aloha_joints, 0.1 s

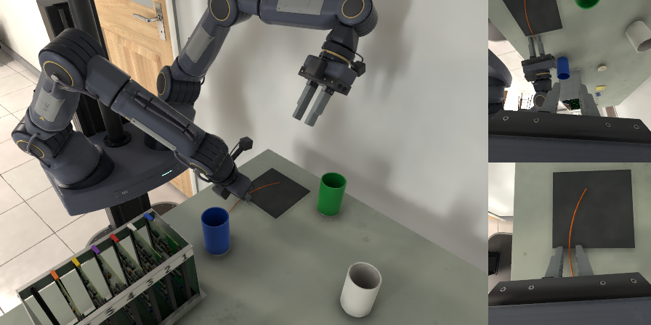R joints -35 53 -7 86 21 43 96, 453 142 816, -8 46 -88, 99 17 0, 20. L joints -8 35 -29 48 34 101 68, 563 226 1075, 4 -60 -80, 98 -14 15, 30. Torso joints 411. Camera 995 -276 1479, -61 48 -63, 62 78 -1
[-0.134, 0.617, -0.509, 0.837, 0.591, 1.769, 1.189, 0.28, -0.615, 0.932, -0.121, 1.499, 0.372, 0.751, 1.677, 0.18, 0.411]

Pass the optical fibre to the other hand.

[-0.134, 0.617, -0.509, 0.837, 0.591, 1.769, 1.189, 0.28, -0.615, 0.932, -0.121, 1.499, 0.372, 0.751, 1.677, 0.00, 0.411]
